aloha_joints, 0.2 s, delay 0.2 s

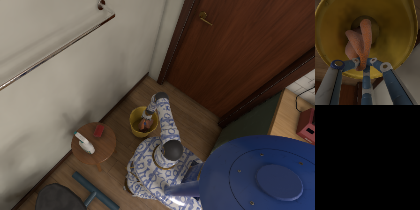R joints 48 93 1 80 11 -3 -52, 375 -326 305, 13 -12 -98, 98 -12 14, 4, tips 0 -19 145, 6 -1 147, -5 -1 147. Torso joints 361. Camera 154 325 1810, 12 -48 -87, -81 -56 20
[0.831, 1.617, 0.025, 1.404, 0.197, -0.056, -0.904, 0.03, 0.000, -0.019, 0.145, 0.006, -0.001, 0.147, -0.005, -0.001, 0.147, 0.361]

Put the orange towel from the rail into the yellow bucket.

[0.832, 1.608, 0.027, 1.415, 0.232, -0.057, -0.942, 0.11, 0.000, -0.007, 0.139, -0.017, -0.010, 0.131, 0.017, -0.010, 0.131, 0.325]
